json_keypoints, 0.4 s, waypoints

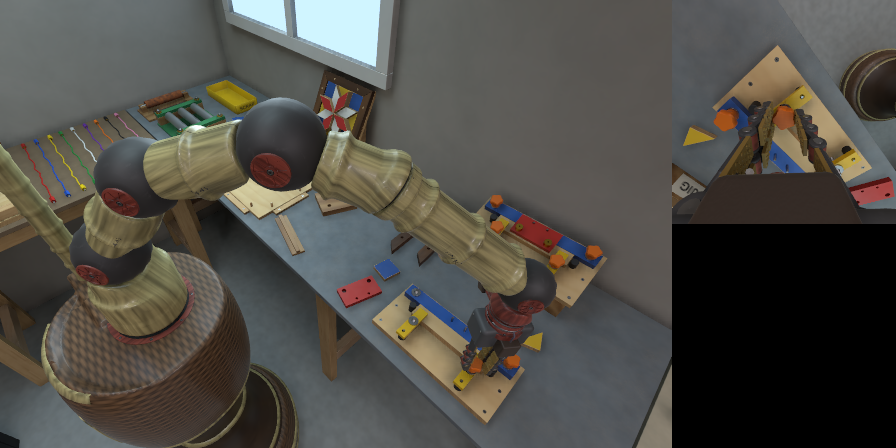R 428 -591 89, 1 0 -100, -74 67 -1, 29. Base. Camera 3 -594 820, 51 48 -71, 68 -74 -1
{"arm": {"points": [427.0, -591.1, 209.4, 445.7, -607.8, 89.5, 409.7, -575.0, 89.2]}, "base": [0.0, 0.0, 0.000]}

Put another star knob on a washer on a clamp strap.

{"arm": {"points": [425.9, -589.6, 208.2, 425.3, -609.6, 88.3, 427.0, -570.8, 88.2]}, "base": [0.1, 0.0, 0.000]}
